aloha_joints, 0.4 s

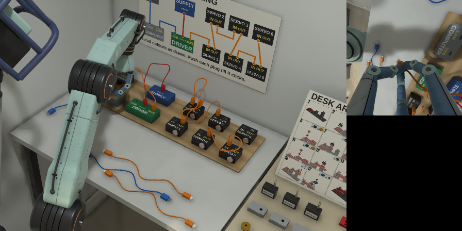R joints -20 18 67 6 97 30, 453 192 151, -29 8 -95, 94 -15 -30, 7, tips 0 -10 139, 12 -2 144, -11 -3 144. Torso joints 56. Base. Camera -564 -673 1152, 66 40 -64, 56 -83 5
[-0.355, 0.311, 1.165, 0.098, 1.686, 0.518, 0.05, 0.000, -0.010, 0.139, 0.012, -0.002, 0.144, -0.011, -0.003, 0.144, 0.056, 0.000, 0.000, 0.000]

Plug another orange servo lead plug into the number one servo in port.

[-0.276, 0.160, 1.292, -0.037, 1.448, 0.365, 0.09, 0.000, -0.002, 0.134, -0.017, -0.008, 0.123, 0.019, -0.010, 0.122, 0.056, 0.000, 0.000, 0.000]
